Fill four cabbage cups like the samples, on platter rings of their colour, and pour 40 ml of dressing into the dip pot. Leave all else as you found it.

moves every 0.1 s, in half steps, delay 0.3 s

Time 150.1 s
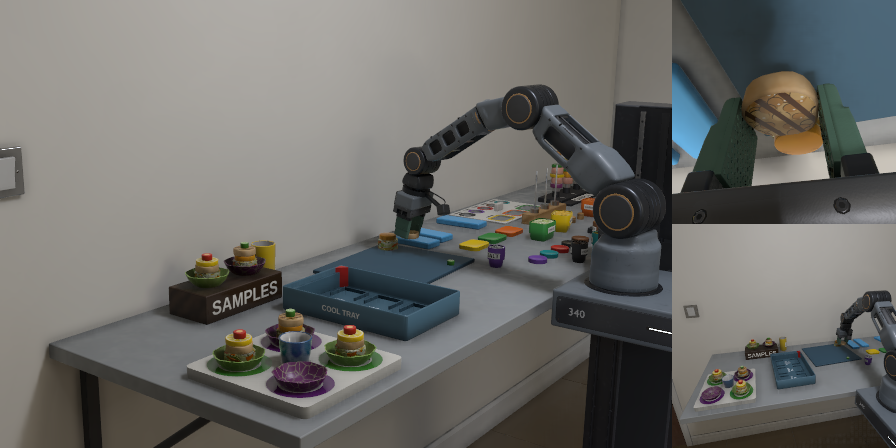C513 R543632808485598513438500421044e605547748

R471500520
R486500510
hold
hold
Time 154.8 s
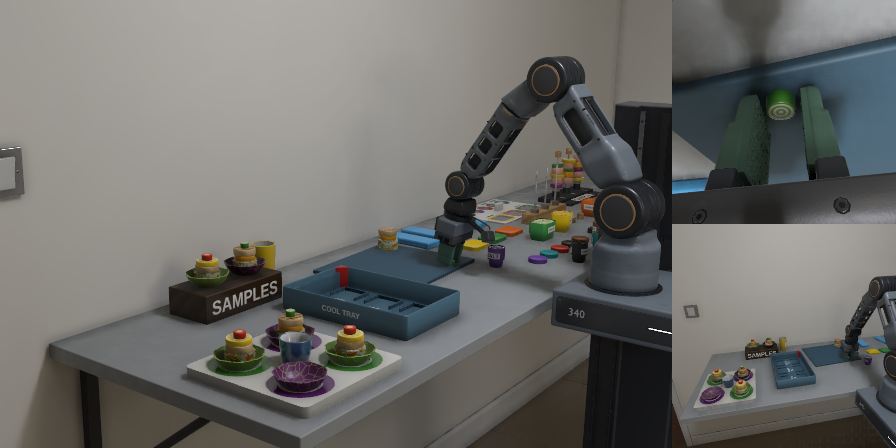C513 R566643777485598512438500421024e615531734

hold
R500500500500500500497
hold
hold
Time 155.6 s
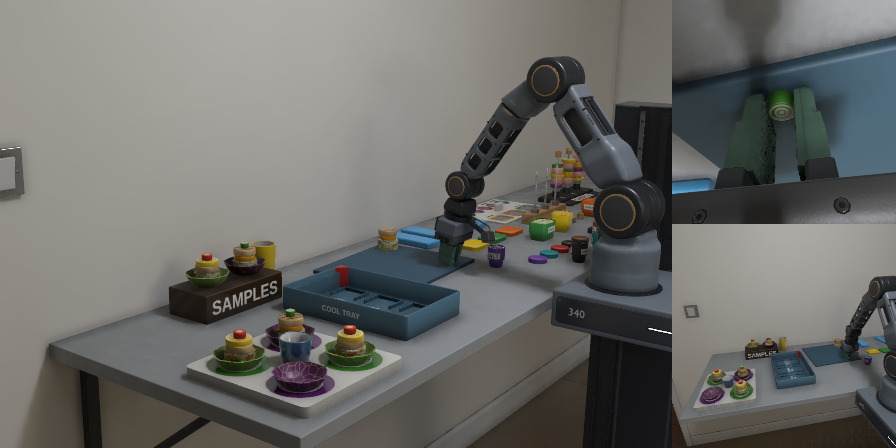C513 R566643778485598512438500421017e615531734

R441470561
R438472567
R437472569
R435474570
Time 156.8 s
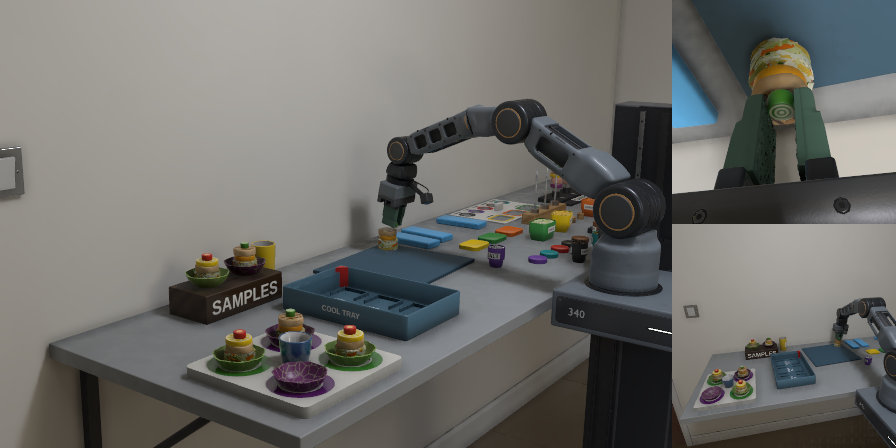C513 R533627813485598512438500422016e600555750

hold
hold
R498510499
R498520499500502500509
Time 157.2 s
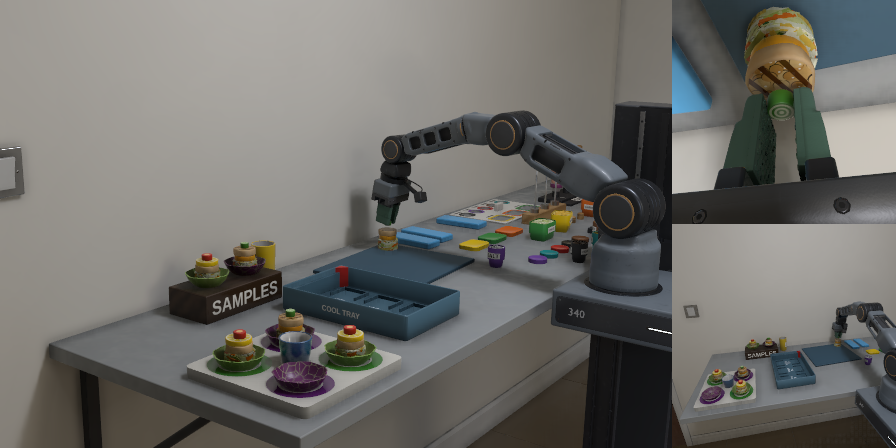C513 R531627817485598512439500421016e598562753

R500518500
hold
hold
hold
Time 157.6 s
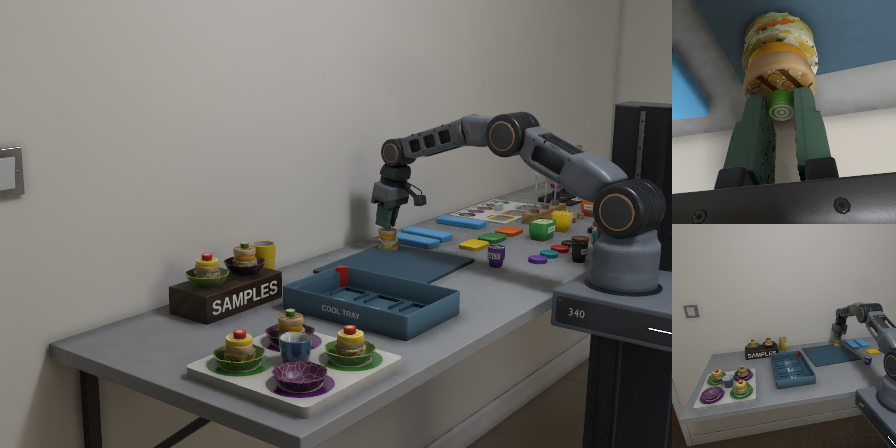C513 R530630816485598513438500422016e598563753

hold
R500488500
R501478498
R511476491
R522482482501500502536
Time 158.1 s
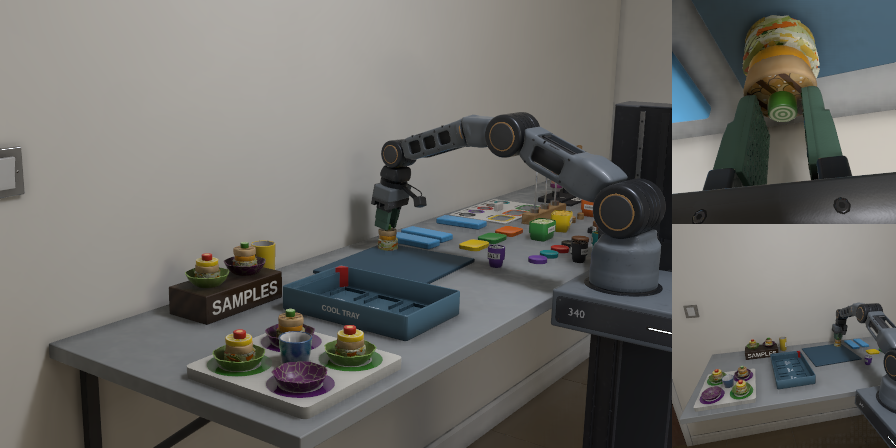C513 R530630817485598513438500422025e597563753

R538488472503500505500
R544492465505500506500
R539494468
R527496479501500502500
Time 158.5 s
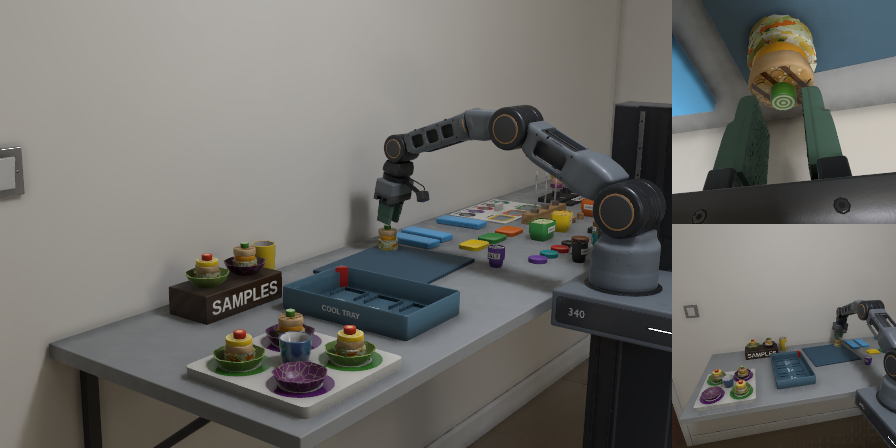C513 R533626815484598513438500422025e600557751

R513498491
hold
hold
hold
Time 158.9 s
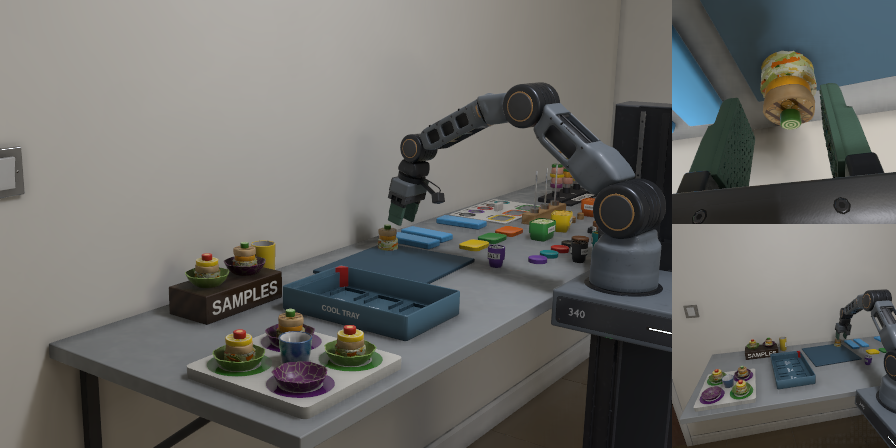C513 R541625808480597515438500421056e606544746

R492508506503500503500
R481516515506500506500
R467528525511500512500
R456534533514500517500
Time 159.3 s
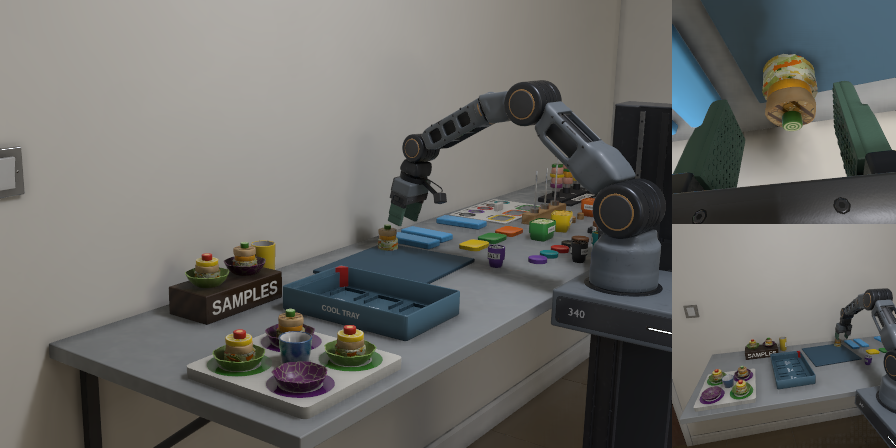C513 R541625808480597515438500421061e606544746

R458540533514500517500
R466542527512500514497
R480538517507500511500
R492530506
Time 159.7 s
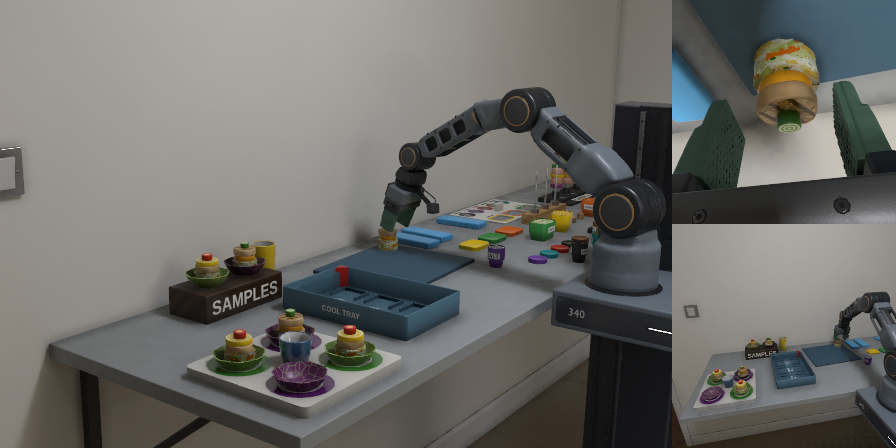C513 R534630813473594522438500421061e603549748

R499516502
R500506500500500500497
hold
R500500500500500500497
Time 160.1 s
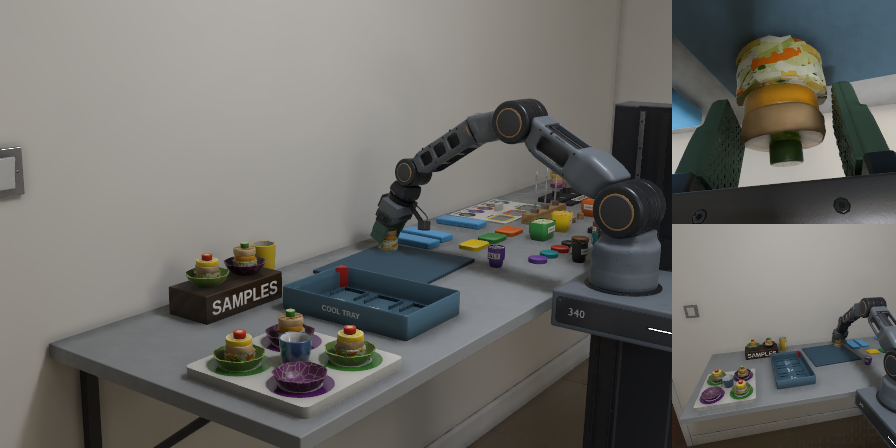C513 R530638817466590527438500421058e601555751

hold
R500500500500500500497
hold
hold
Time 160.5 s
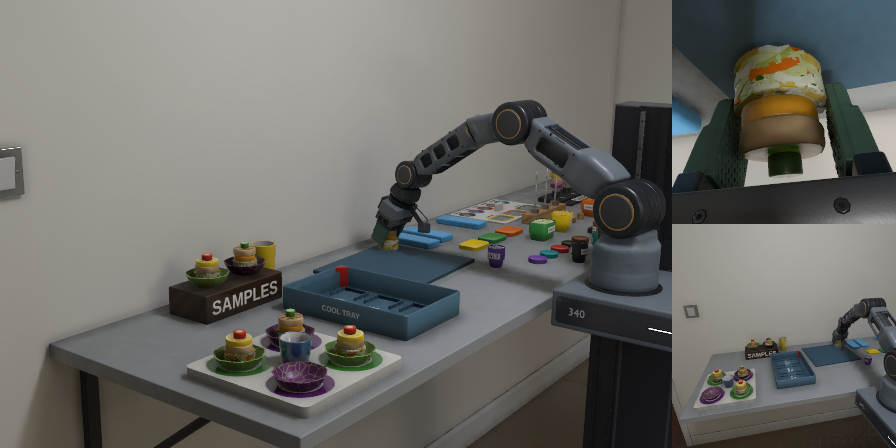C513 R530639817466590527438500421052e600556751

R500486492
R498474480
R495470455500500500497
R495478429500500500496
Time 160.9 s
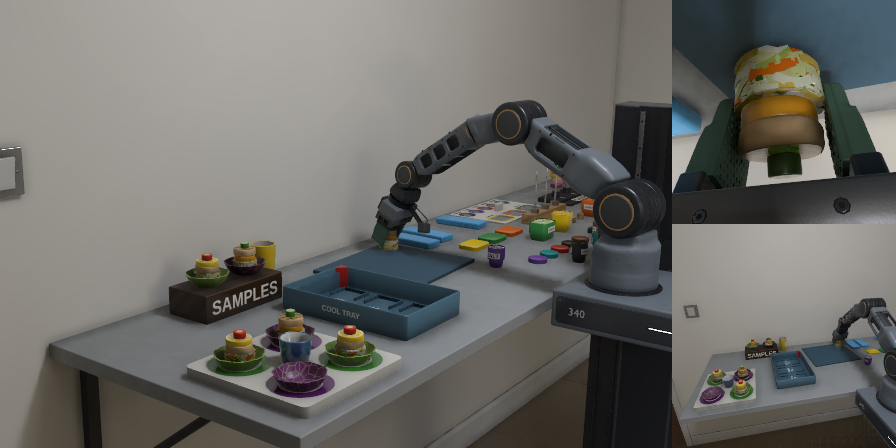C513 R530639817466590527438500421050e600556751

R493478406500500500509
R493480393500500500497
R493480387500500500496
R492482389500500500509
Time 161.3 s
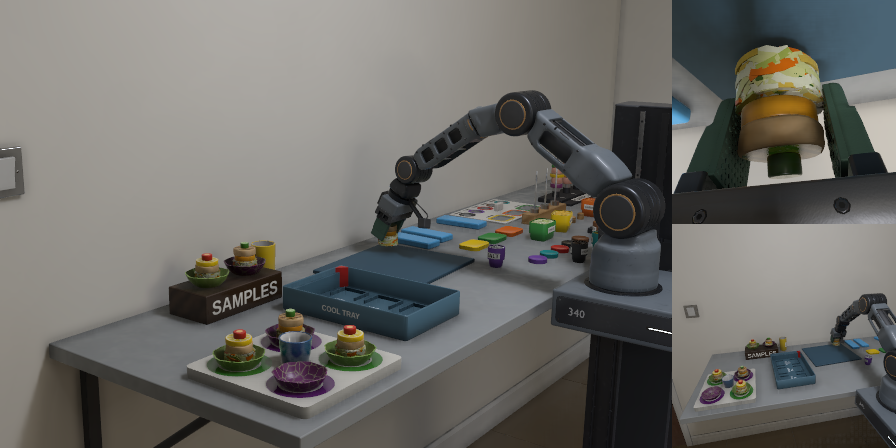C513 R529634808466590527438500421049e601549745

R491480386
R491480386
R491480386499498498509
R492482389
